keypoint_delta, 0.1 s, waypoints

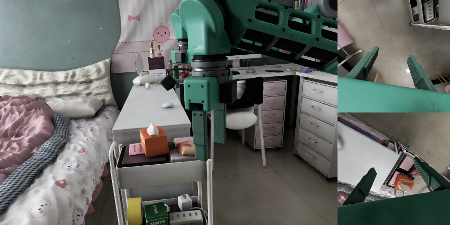R 63 157 901, 0 100 0, 73 0 -68, 100. L 70 195 417, 0 100 -1, 55 0 83, 76. Base. Camera 1033, -2 28 96, 100 7 0

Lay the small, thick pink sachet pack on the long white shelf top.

R489526464485500482512500516 L494509546511500493488500512 B500500500
